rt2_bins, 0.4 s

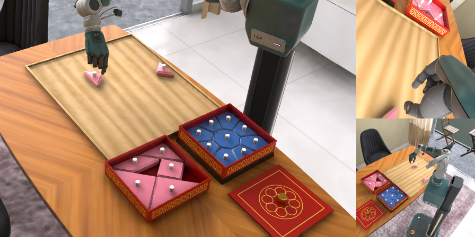R 448 -466 851, 0 -1 -100, 58 81 0, 13, tips 15 27 125, 15 67 126, 6 43 74, -10 40 66, -21 39 59. Base. Camera 1622 486 1909, -68 -35 -65, -53 84 9

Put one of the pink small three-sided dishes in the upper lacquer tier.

0 111 92 113 128 128 135 219 128 128 128 128 128 128 128 128 128 128 128 128 128 128 128 128 128 128
